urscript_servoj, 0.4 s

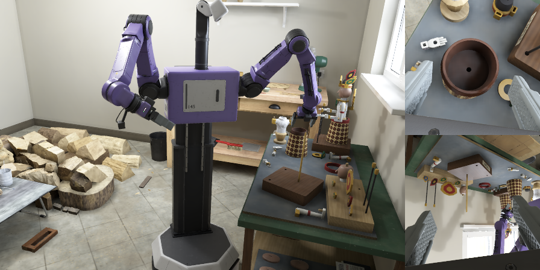R joints 162 6 -20 113 -164 100 0, 416 -217 380, -9 80 -60, -96 -22 -14, 94. L joints 152 26 -77 128 -30 -27 -51, 1 596 207, -55 15 -82, 26 96 0, 94. Torso joints 769. Base. Camera 1547 -351 750, -91 22 -34, 23 97 3
servoj([2.8220, 0.1004, -0.3472, 1.9781, -2.8618, 1.7427, -0.0039]) # right
rq_move(0) # right
servoj([2.6613, 0.4567, -1.3396, 2.2348, -0.5214, -0.4716, -0.8929]) # left
rq_move(0) # left
set_torso([0.769])
set_base([0.000, 0.000, 0.0000])

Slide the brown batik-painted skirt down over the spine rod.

servoj([2.8208, 0.1026, -0.3483, 1.9768, -2.8635, 1.7435, -0.0051]) # right
servoj([2.5604, 0.6152, -1.3454, 2.1801, -0.5854, -0.3137, -0.8885]) # left
set_base([0.000, 0.000, -0.0001])
